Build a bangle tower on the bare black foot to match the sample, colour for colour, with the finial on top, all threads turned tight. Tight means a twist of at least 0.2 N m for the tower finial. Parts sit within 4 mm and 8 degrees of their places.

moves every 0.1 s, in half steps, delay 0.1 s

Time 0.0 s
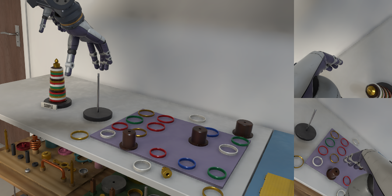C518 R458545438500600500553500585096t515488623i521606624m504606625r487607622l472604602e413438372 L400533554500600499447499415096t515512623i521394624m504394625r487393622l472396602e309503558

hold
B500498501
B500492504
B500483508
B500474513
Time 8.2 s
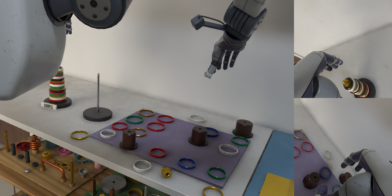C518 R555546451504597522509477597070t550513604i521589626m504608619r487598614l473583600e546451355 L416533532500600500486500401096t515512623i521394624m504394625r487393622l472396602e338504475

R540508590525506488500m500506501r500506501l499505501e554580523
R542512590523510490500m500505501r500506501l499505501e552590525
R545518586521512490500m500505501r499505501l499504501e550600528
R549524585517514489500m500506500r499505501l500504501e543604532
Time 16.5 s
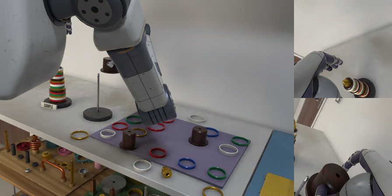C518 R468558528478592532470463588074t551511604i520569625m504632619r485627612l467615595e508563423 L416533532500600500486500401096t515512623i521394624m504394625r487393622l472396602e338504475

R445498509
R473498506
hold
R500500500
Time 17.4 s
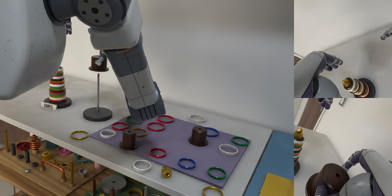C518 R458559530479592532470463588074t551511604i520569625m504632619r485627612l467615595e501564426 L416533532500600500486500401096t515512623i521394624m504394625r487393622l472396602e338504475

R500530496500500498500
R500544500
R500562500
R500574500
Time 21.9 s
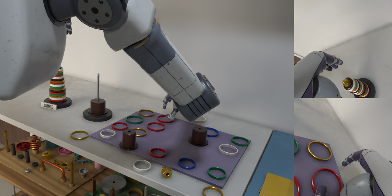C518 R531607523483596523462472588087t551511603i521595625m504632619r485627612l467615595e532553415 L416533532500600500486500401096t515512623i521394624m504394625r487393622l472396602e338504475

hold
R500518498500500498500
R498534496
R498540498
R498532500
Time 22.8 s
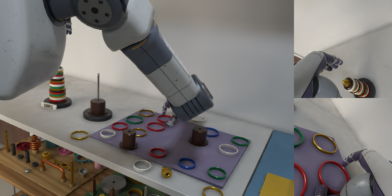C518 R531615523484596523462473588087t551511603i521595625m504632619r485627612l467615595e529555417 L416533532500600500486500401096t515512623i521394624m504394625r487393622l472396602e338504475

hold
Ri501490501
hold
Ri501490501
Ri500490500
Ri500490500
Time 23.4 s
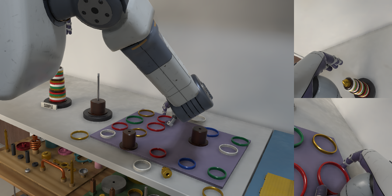C518 R531615523484596523462473588083t551511603i522587626m504632619r485627612l467615595e529555417 L416533532500600500486500401096t515512623i521394624m504394625r487393622l472396602e338504475

Ri500490500
Ri499490500
hold
Ri500491499
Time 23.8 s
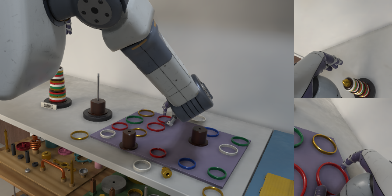C518 R531614523484596523462472588082t552510603i521583626m504632619r485627612l467615595e529555417 L416533532500600500486500401096t515512623i521394624m504394625r487393622l472396602e338504475

hold
hold
R498482500
R488460501
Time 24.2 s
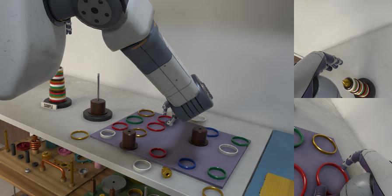C518 R531614523484596523462472588082t552510603i521583626m504632619r485627612l467615595e529555417 L416533532500600500486500401096t515512623i521394624m504394625r487393622l472396602e338504475

R459436504
R429428504500502500500
R409424506500504502500
R403424506500504502500
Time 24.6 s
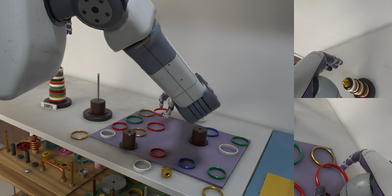C518 R522602523484596523463473589082t553510603i521582626m504632619r485627612l467615595e533554411 L416533532500600500486500401096t515512623i521394624m504394625r487393622l472396602e338504475

R403424508500504502500
R403424508500504502500
R403424508500504502500
R403424508500504502500
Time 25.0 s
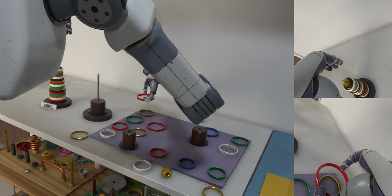C518 R503588525484596523465473590082t553510603i521582626m504632619r485627612l467615595e533553413 L416533532500600500486500401096t515512623i521394624m504394625r487393622l472396602e338504475

R403424508500504502500
R403426508500504502500
R399432507
R397442507500502502500
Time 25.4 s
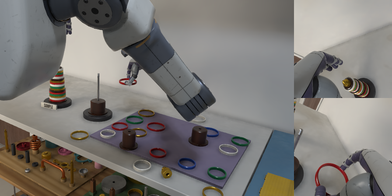C518 R484573526484596524468472591082t553510603i521581626m504632619r485627612l467615595e527554420 L416533532500600500486500401096t515512623i521394624m504394625r487393622l472396602e338504475

R395460509500502502500
R401478507
R421494505
R446498503
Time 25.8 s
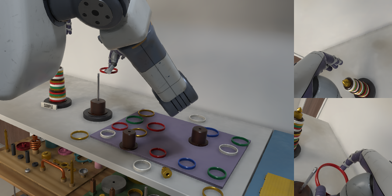C518 R464566528483596524469472591082t553510603i521581626m504632619r485627612l467615595e517556427 L416533532500600500486500401096t515512623i521394624m504394625r487393622l472396602e338504475

R474500502
hold
hold
hold
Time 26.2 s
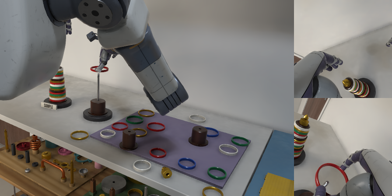C518 R459566528484596524469472591082t553510603i521581626m504632619r485627612l467615595e515556429 L416533532500600500486500401096t515512623i521394624m504394625r487393622l472396602e338504475

hold
R498522500
R498544500498500500500
R498574500496500500500
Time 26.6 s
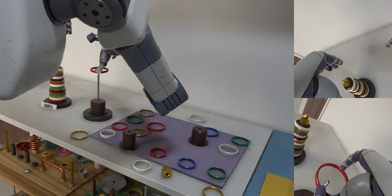C518 R459570528483596523469473591082t553509603i521581626m504632619r485627612l467615595e514557427 L416533532500600500486500401096t515512623i521394624m504394625r487393622l472396602e338504475

R498590502496500500500
R498606502496500502500
R498602502496500502500
R498588500
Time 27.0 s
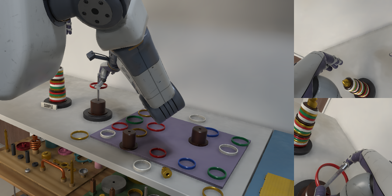C518 R459589528483596520469475592082t553509603i521581626m504632619r485627612l467615595e511562424 L416533532500600500486500401096t515512623i521394624m504394625r487393622l472396602e338504475

R498570498
R500552500
R500544500
R500548500
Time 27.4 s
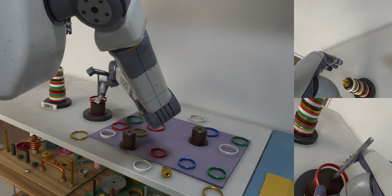C518 R458600528483596520469476592082t553509603i521581626m504632619r485627612l467615595e509564422 L416533532500600500486500401096t515512623i521394624m504394625r487393622l472396602e338504475

R500554500
R500548500
R500536500500502500500
R500520500
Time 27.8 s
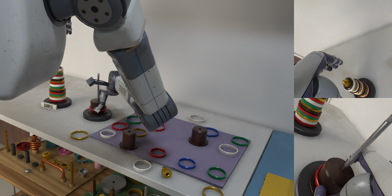C518 R458609528483597520469476592082t553509603i521581626m504632619r485627612l467615595e507565421 L416533532500600500486500401096t515512623i521394624m504394625r487393622l472396602e338504475

hold
hold
hold
Rt500501500i500510500
Rt500501500
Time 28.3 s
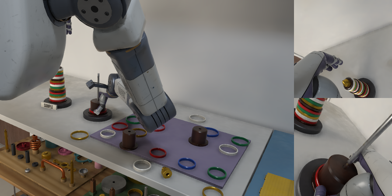C518 R458611528483597520470476592082t552510603i521583626m504632619r485627612l467615595e507566421 L416533532500600500486500401096t515512623i521394624m504394625r487393622l472396602e338504475

Rt501500500i499510499
Rt500499500i500507499
Ri500503500
Ri501500500
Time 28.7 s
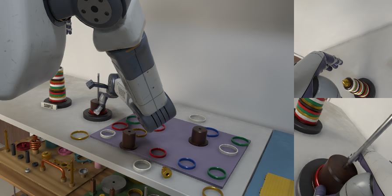C518 R458610528483597520470476592088t552509603i521593625m504632619r485627612l467615595e507566421 L416533532500600500486500401096t515512623i521394624m504394625r487393622l472396602e338504475

hold
Ri500499500
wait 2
R522498498
R547494494
R581488495
R599486497500504500500
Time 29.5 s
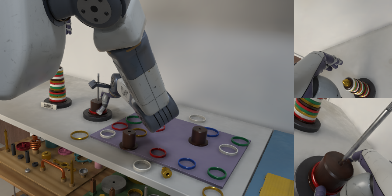C518 R462610528483597520470476592088t552509603i521593625m504632619r485627612l467615595e509565420 L416533532500600500486500401096t515512623i521394624m504394625r487393622l472396602e338504475

R612488500500512500500
R614494502500520500500
R614500504500524498500
R614502504500526498500
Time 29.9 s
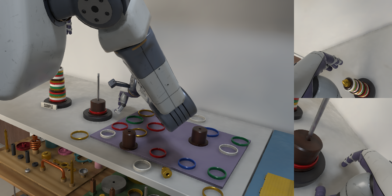C518 R483608528485597521477476594088t552509603i521593625m504632619r485627612l467615595e520562416 L416533532500600500486500401096t515512623i521394624m504394625r487393622l472396602e338504475

R614502504500528498500
R614502504502528498500
R616502504502528498500
R614504504502526498500
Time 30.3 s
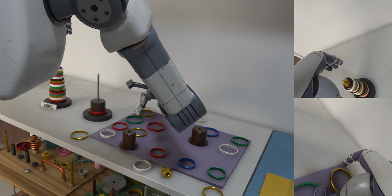C518 R505608529490597524494475597088t552509603i521593625m504632619r485627612l467615595e525560413 L416533532500600500486500401096t515512623i521394624m504394625r487393622l472396602e338504475

R614502506500528498500
R614502506500528498500
R614502506500528498500
R614504504502526496500
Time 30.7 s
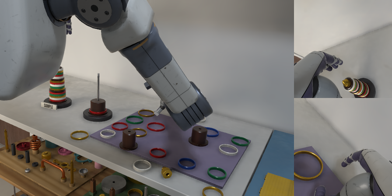C518 R528608530495596526512475596088t552509603i521593625m504632619r485627612l467615595e528558412 L416533532500600500486500401096t515512623i521394624m504394625r487393622l472396602e338504475

R614500504502526496500
R612502504502526498500
R606500505502526498500
R594502504500524498500
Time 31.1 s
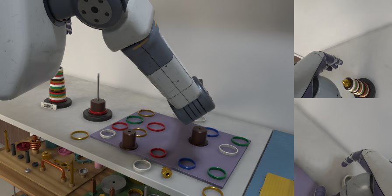C518 R551609530501596527528473592088t552509603i521593625m504632619r485627612l467615595e529555415 L416533532500600500486500401096t515512623i521394624m504394625r487393622l472396602e338504475

R570502504500518498500
R548502502500512498500
R524502502
hold
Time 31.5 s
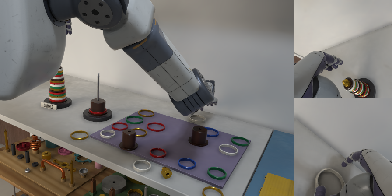C518 R567609531505596527540473588088t552509603i521593625m504632619r485627612l467615595e529551421 L416533532500600500486500401096t515512623i521394624m504394625r487393622l472396602e338504475

hold
hold
hold
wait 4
R498516500500502500500
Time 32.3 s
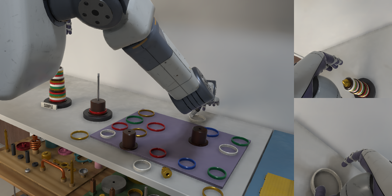C518 R567609531506596527540473587088t552509603i521593625m504632619r485627612l467615595e529551421 L416533532500600500486500401096t515512623i521394624m504394625r487393622l472396602e338504475

R498532498500504500500
R498538498
R500530500
R500518500
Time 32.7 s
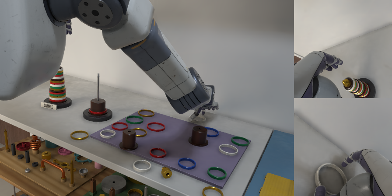C518 R567615531506596527542473587088t552509603i521593625m504632619r485627612l467615595e527552422 L416533532500600500486500401096t515512623i521394624m504394625r487393622l472396602e338504475

hold
hold
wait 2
Ri500490501
hold
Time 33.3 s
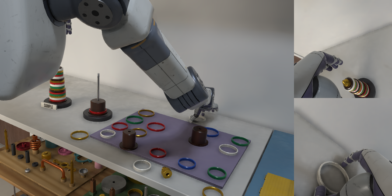C518 R567616531506596527542473587087t553509603i521593625m504632619r485627612l467615595e527551424 L416533532500600500486500401096t515512623i521394624m504394625r487393622l472396602e338504475

Ri500490500
Ri500490500
Ri501490499
R500502500i501490499
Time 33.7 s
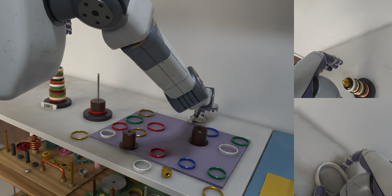C518 R567616531506596527542473587082t553509603i521581626m504632619r485627612l467615595e527551424 L416533532500600500486500401096t515512623i521394624m504394625r487393622l472396602e338504475

Ri501490499
Ri501490499
Ri500490499
Ri499490499
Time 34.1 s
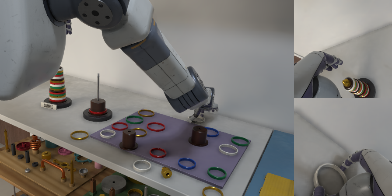C518 R567616531506596527542473587082t555507602i522578626m504632619r485627612l467615595e527551424 L416533532500600500486500401096t515512623i521394624m504394625r487393622l472396602e338504475

hold
hold
R496484502
R488464501500498500500
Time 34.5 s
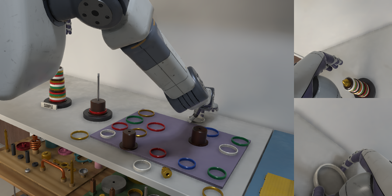C518 R567616531506596527542473587082t555507603i521577626m504632619r485627612l467615595e527551424 L416533532500600500486500401096t515512623i521394624m504394625r487393622l472396602e338504475

R458446500502490500500e524510460
R424444499502480500500
R400444497500474500500
R396446499500474502500
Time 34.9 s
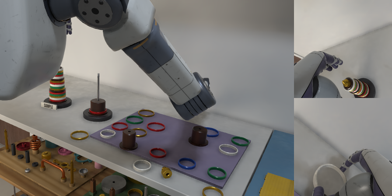C518 R557606531504596528534472590082t555507603i521577626m504632619r485627612l467615595e530553417 L416533532500600500486500401096t515512623i521394624m504394625r487393622l472396602e338504475

R394446501500474502500
R394448501500474502500
R394446499500472502500
R394446499500472502500
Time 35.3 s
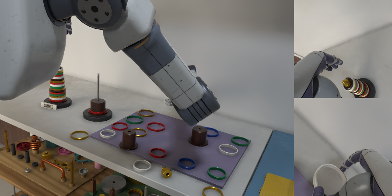C518 R533595531498596528516472595082t555507603i521577626m504632619r485627612l467615595e532555412 L416533532500600499486500401096t515512623i521394624m504394625r487393622l472396602e338504475

R396446499500472502500
R394446501500474502500
R396446499500474502500
R394446501500474500500
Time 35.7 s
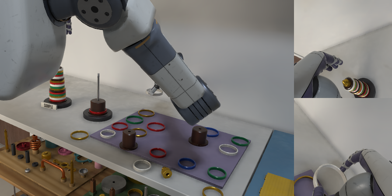C518 R512584530492596527499472596082t555507603i521577626m504632619r485627612l467615595e531555413 L416533532500600500486500401096t515512623i521394624m504394625r487393622l472396602e338504475

R396446499500472500500
R394446499500472502500
R396446501502474502500
R396448501502474502500
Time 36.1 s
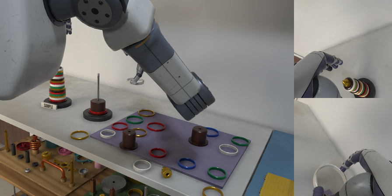C518 R492574530487596526482472594082t555507603i521577626m504632619r485627612l467615595e528553419 L416533532500600500486500401096t515512623i521394624m504394625r487393622l472396602e338504475

R392454501500476502500
R390460498500480500500
R394474499500488500500
R404486500500494500500
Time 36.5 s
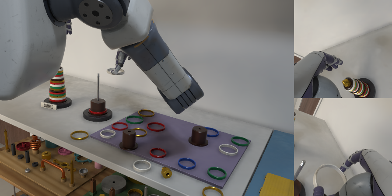C518 R470566530484596524469472591082t555507603i521577626m504632619r485627612l467615595e521553427 L416533532500600500486500401096t515512623i521394624m504394625r487393622l472396602e338504475

R426496500
R448498499
R476500500
R492500499
